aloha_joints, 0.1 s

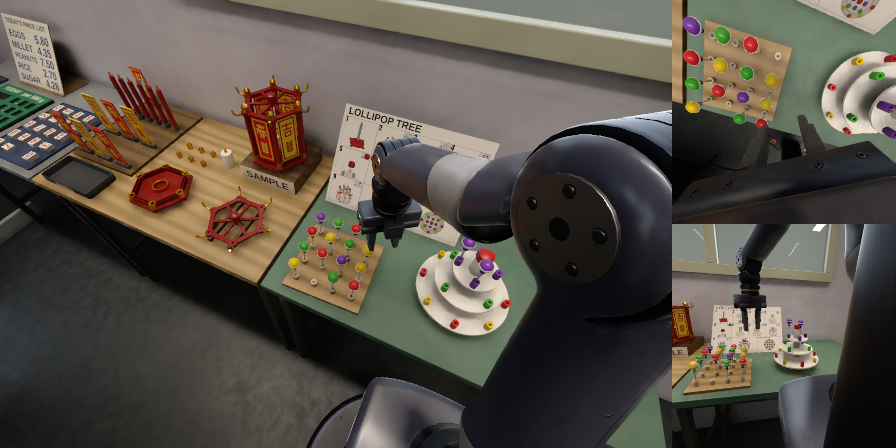R joints -38 27 94 -1 59 3, 383 251 210, 0 -1 -100, 57 -82 1, 41. Torso joints 539. Base. Camera 8 186 757, 55 26 -80, 42 -91 0
[-0.664, 0.466, 1.648, -0.010, 1.032, 0.060, 0.37, 0.539, 0.000, 0.000, 0.000]

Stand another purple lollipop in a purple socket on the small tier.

[-0.759, 0.584, 1.586, -0.001, 0.974, 0.007, 0.37, 0.539, 0.000, 0.000, 0.001]
